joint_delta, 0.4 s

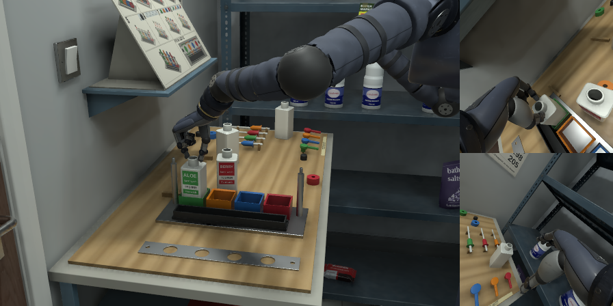R joints 11 13 -20 126 -19 -81 34, 539 -199 267, 41 -11 -91, 88 -23 42, 96, tips 15 -12 123, 21 106 124, 4 106 125, -13 107 122, -28 104 102. L joints 26 74 -46 102 43 -47 50, 518 442 159, 1 0 -100, -98 -21 -1, 15, tips 15 -26 124, 16 -68 125, 6 -45 63, -10 -43 56, -22 -42 50. Torso joints 845. Base. Camera -342 1260 610, 63 -70 -35, -75 -67 -1

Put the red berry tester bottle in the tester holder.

R500500500500500500500500t500500500i500500500m500500500r500500500 L526516492525601535336518t500513500i499488500m500502509r500502508l501502507 B500500500
